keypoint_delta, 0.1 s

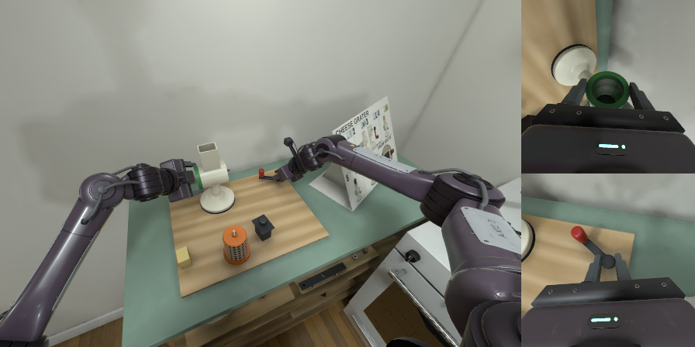R 72 550 608, -41 78 47, 77 1 64, 25. L -209 455 489, 23 62 75, -27 -70 66, 78. Base. Camera 597, 0 66 75, 100 0 0

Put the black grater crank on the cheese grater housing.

R502472487502495503465500470 L500500499503507494497493507 B500500500
